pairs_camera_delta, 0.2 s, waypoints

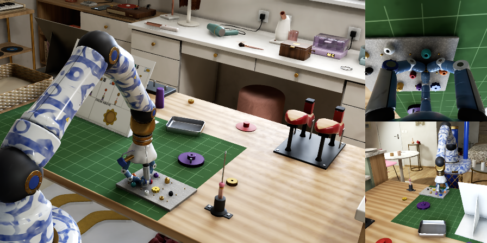R -131 194 1499, -7 90 43, -40 -42 82, 6, tips 0 -11 129, 9 5 129, -11 5 129. Camera 815, 7 -91 -42

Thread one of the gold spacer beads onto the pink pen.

position x=+0 y=-5 z=-2 rotation rx=-0.1 ry=+0.0 rz=+0.0 grip=-6 thumb thumb_x=+0 thumb_y=+12 thumb_z=-8 index index_x=-18 index_y=-11 index_z=-15 middle middle_x=+19 middle_y=-10 middle_z=-15
